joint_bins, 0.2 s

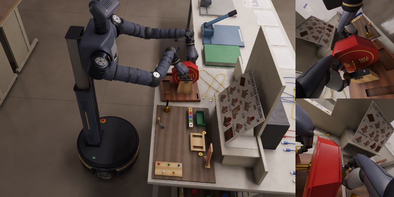R joints 70 -7 -87 70 33 -96 101, 569 100 176, 1 1 -100, 90 -44 0, 10, tips 14 29 125, 15 62 126, 7 45 63, -10 42 56, -22 42 51. L joints 49 34 -32 67 78 -82 -58, 617 256 177, -1 0 -100, -35 94 0, 9, tips 16 -30 124, 15 -63 125, 7 -44 64, -10 -41 57, -22 -41 52. Torso joints 756. Base. Camera 425 -1412 1535, -4 69 -73, 100 8 2

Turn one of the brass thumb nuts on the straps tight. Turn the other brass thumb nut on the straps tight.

131 123 124 120 135 123 143 0 128 128 128 128 128 128 128 128 128 128 128 128 128 128 128 132 126 126 121 132 121 110 0 128 128 128 128 128 128 128 128 128 128 128 128 128 128 128 128 128 128 128
